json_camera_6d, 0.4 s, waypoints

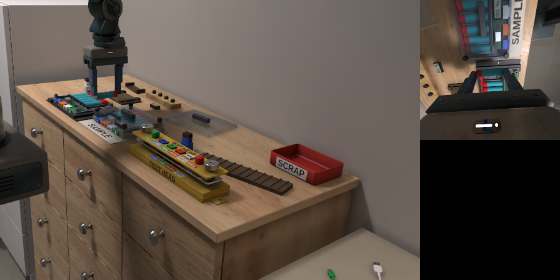R -289 -141 1296, -7 93 36, -76 18 -62, 63. Base. Camera 1336, 7 -93 -36
{"arm": {"position": [-0.289, -0.141, 1.296], "rotation": [0.642, 0.318, -0.697, -0.763, 0.180, -0.621], "gripper": 0.063}, "base": [0.000, 0.000, 0.000]}

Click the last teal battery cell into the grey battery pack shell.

{"arm": {"position": [-0.321, -0.137, 1.328], "rotation": [0.623, 0.325, -0.711, -0.778, 0.171, -0.604], "gripper": 0.053}, "base": [0.000, 0.000, 0.000]}
